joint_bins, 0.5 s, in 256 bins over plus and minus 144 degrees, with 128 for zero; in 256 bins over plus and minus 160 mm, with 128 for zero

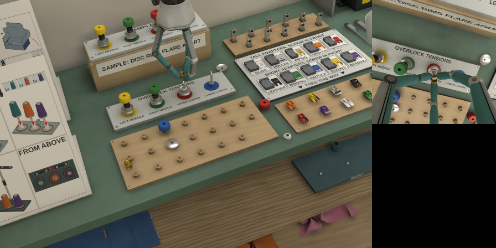R joints 39 115 -71 82 -63 64 -29, 245 -732 67, 0 0 -100, -99 12 0, 11, tips 0 -12 199, 11 6 199, -11 6 199. Torso joints 350. Base. Camera 368 112 732, -10 -71 -70, -97 22 -9

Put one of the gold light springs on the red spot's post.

129 127 126 128 127 126 128 0 128 128 128 128 128 128 128 128 128 127 128 128 128
